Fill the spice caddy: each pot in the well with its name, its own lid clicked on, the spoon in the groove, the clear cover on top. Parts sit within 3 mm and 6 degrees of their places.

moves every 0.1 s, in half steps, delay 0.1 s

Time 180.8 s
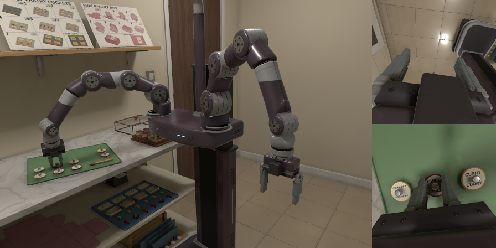C516 R336630548479591537587500549030e394531547 L570614430500600500429500570094e552499465

hold
hold
R501498501500500500470
hold
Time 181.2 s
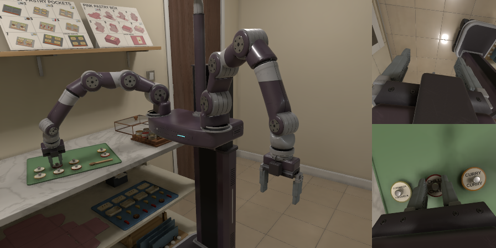C516 R335630548479591537587500549015e394531547 L570614430500600500429500570094e552499465

hold
hold
R501484504
R503458506
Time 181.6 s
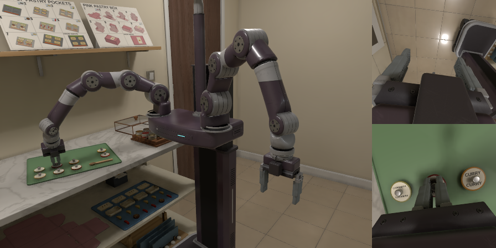C516 R336629548479591537587500549012e394530547 L570614430500600500429500570094e552499465

R513436516500506500500
R530428532500514500500
R545438548500524500500
R561458563501534499500
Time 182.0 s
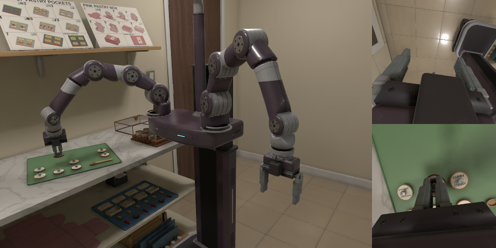C516 R342615554482591538591501540012e399517551 L570614430500600500429500570094e552499465

R570478575500540497500
R574492579500540497500
R575498580501540499500
R575498580501542499500
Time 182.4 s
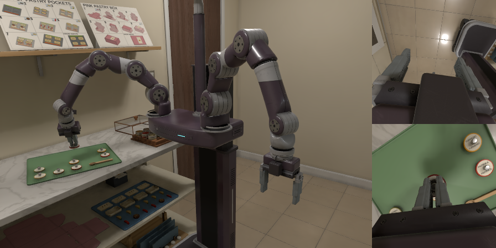C516 R357612571494591542599501512012e404508560 L570614430500600500429500570094e552499465

R577498579501542499500
R575500577501542499500
R575500577501542499500
R577498579501540499500
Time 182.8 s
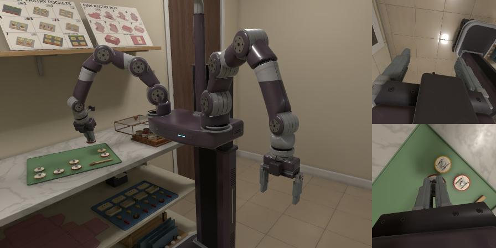C516 R374612588508591541598501480012e407503569 L570614430500600500429500570094e552499465

R577498576501540499500
R577498576501542499500
R574498576500542500500
R574500576500540500500
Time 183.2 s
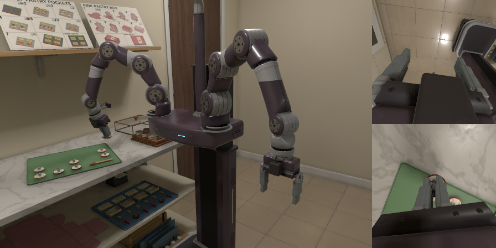C516 R390612604520591537587501451012e412499581 L570614430500600500429500570094e552499465

R575500575501540499500
R574500573501540499500
R574498573501540499500
R574498573501542499500
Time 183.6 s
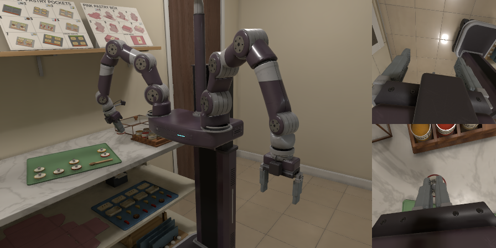C516 R407612620530591528569500427012e417498594 L570614430500600500429500570094e552499465

R574498573501542499500
R574500573501540499500
R572500572501540499500
R570498572501540499500
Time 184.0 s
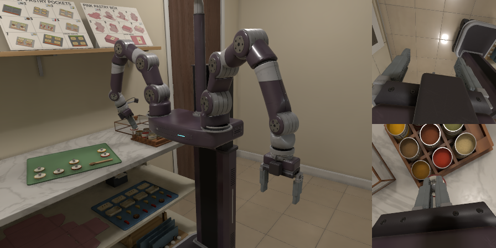C516 R423612636537591517543500410012e425498608 L570614430500600500429500570094e552499465

R570498572503540497500
R570500572503540497500
R561500563501534499500
R548498548501526499500
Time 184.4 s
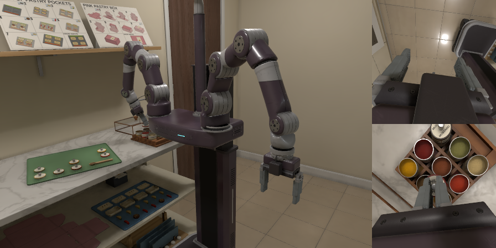C516 R438612652541591506515499401012e433500620 L570614431500600500429500570094e552499465

R530498530501518499500
R513500513
hold
hold
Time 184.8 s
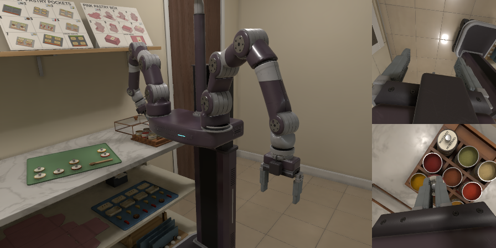C516 R442612656542591503507500400012e435501623 L570614431500600500429500570094e552499465

hold
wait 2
R497498497
hold
hold
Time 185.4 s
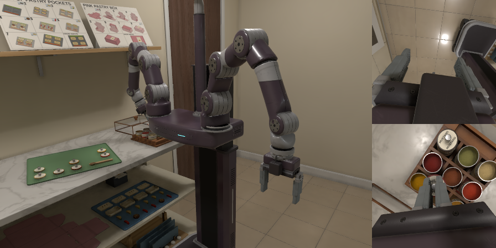C516 R442612655542591503507500400012e435501623 L570614431500600500429501570094e552499465

hold
R527502501500502500500
R554504503
R561508504
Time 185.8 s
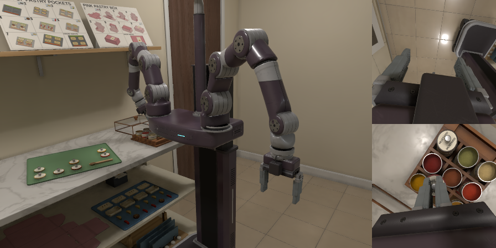C516 R446613656542591502506500400012e439501624 L570614430500600500429501570094e552499465

R554512505
R533518501501500499500
R510522499
R497524500
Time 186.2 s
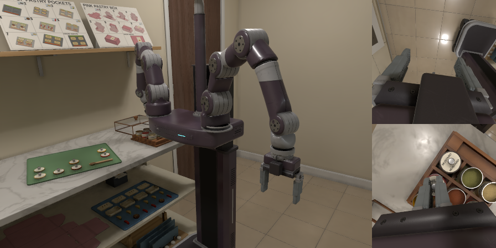C516 R456616656542591502506500400012e442503627 L571614431500600500429500570094e552499465

R497524500
R500522500
R500524500
R500526500
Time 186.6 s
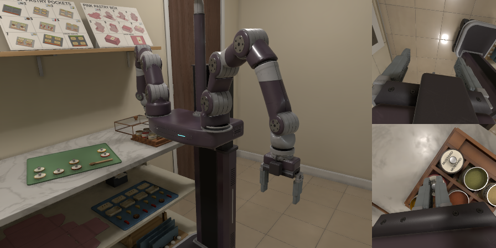C516 R455619656543590503506501400012e441505629 L571614430500600500429500570094e552499465

R497502503500500500500
hold
hold
hold
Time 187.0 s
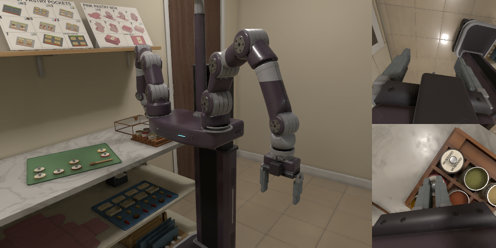C516 R455619656543590503506500400012e441505628 L570614431500600500429500570094e552499465

hold
hold
R497490503499500501500
R497482503499500499500
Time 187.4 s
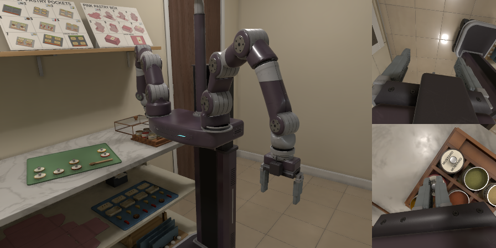C516 R455619656543590503506500400012e441504628 L570614430500600500429500570094e552499465

R493480501501500490500
R489484500503500483500
R490492499501500487500
hold
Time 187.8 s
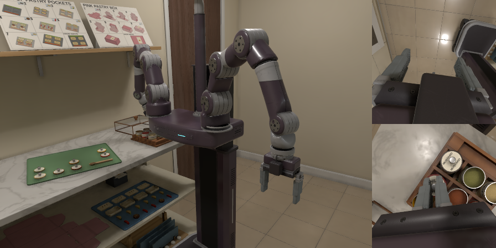C516 R454616657550587503506500400012e438505627 L570614430500600500429500570094e552499465

hold
hold
R506506500500500511500
R508514500499500518500
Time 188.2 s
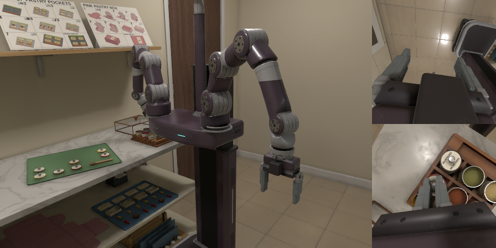C516 R454616657549587503506500400012e439504627 L570614431500600500429500570094e552499465

R507514499499500513500
R501512499
R499508499
R497502500500500500512
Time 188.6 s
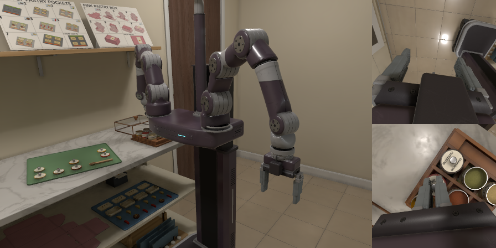C516 R455619656543590502506500400012e441505628 L570614431500600500429500570094e552499465

hold
hold
hold
R499494499500498500500
